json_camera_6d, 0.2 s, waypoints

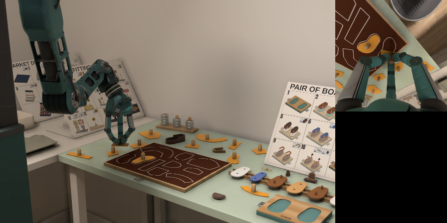R -162 95 1545, 2 96 26, -90 -10 43, 9, tips 0 -12 152, 11 7 152, -11 7 152. Base. Camera 1349, -1 -96 -27
{"arm": {"position": [-0.162, 0.095, 1.545], "rotation": [-0.437, 0.246, -0.865, -0.899, -0.099, 0.426], "gripper": 0.009, "thumb": [0.000, -0.012, 0.152], "index": [0.011, 0.007, 0.152], "middle": [-0.011, 0.007, 0.152]}, "base": [0.000, 0.000, 0.000]}

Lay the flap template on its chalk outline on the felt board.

{"arm": {"position": [-0.163, 0.094, 1.542], "rotation": [-0.437, 0.247, -0.865, -0.899, -0.101, 0.426], "gripper": 0.000, "thumb": [0.000, -0.002, 0.147], "index": [-0.002, -0.001, 0.144], "middle": [0.002, -0.001, 0.144]}, "base": [0.017, -0.001, -0.079]}
